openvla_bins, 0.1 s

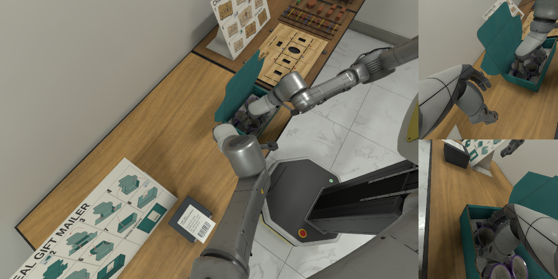R 199 -71 857, 7 40 91, -98 20 -1, 47, tips 13 19 134, 26 83 135, 7 82 135, -11 47 60. L 63 19 668, 4 40 91, 37 84 -39, 61, tips 12 -12 134, 25 -89 135, 7 -89 135, -11 -43 71. Base. Camera 1548, -4 -41 -91

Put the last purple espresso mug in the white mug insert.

128 128 128 128 128 128 80 127 119 130 128 132 129 128 132 129 128 128 128 128 128 128 128 128 128 148 128 128 128 128 128 128 128 128 128 128 128 128 128 128 128
